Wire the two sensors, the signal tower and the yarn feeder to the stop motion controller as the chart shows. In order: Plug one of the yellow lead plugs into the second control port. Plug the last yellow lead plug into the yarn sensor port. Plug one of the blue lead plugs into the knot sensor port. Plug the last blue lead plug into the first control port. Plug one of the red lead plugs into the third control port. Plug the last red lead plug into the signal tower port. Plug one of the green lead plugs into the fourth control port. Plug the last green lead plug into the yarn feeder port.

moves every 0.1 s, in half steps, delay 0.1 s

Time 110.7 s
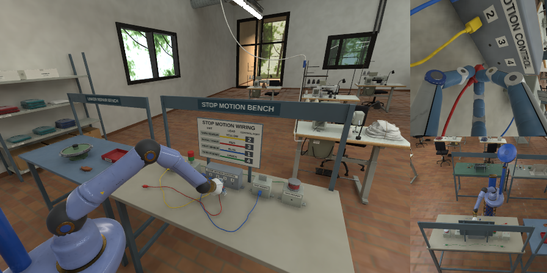C522 R515672473538560571590459485007t500485645i503501640m487508645e443574402

R502504532t499517490
R503502519t499516491i497498498m517481486
Rt499516491
R500500502t499516491i498498499
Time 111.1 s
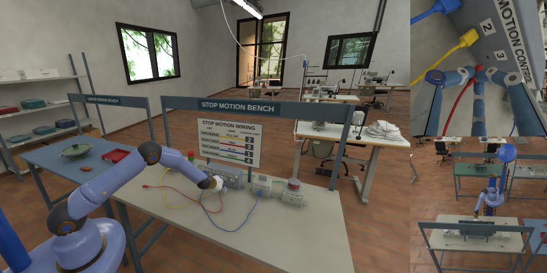C522 R515673480539560570590459485007t500485645i503501640m486508645e443577405

Rt499517491
Rt499517491
Rt499517491
R501500502t499517491i499498499
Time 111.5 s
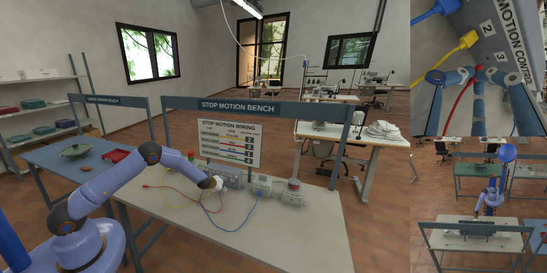C522 R515673481539560570590459485007t500485645i503501640m486508645e443578405

R502498507498502500500t499517490
R503498511t499517490
R505498514t499517490
R505500512500502500500t499517490i500498499m517480485
